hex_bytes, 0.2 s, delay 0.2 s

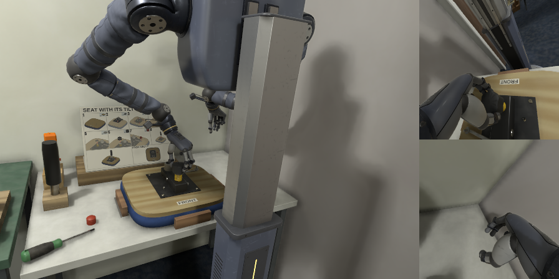R 50 368 1286, 0 100 0, 45 0 89, 41, tips 15 19 124, 24 75 125, 6 75 125, -10 40 66, -22 39 59. L -84 425 924, 0 100 1, -89 0 46, 45, tips 16 -15 124, 23 -75 125, 5 -75 125, -10 -43 56, -22 -42 51. Base. Camera 589, 3 31 95, 100 -8 0

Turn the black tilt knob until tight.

80080080080080080094B80080080080080080080080080080080080080080080080B80380080580CCF4B067F47FF800800800800800800800800800800800800800800800800
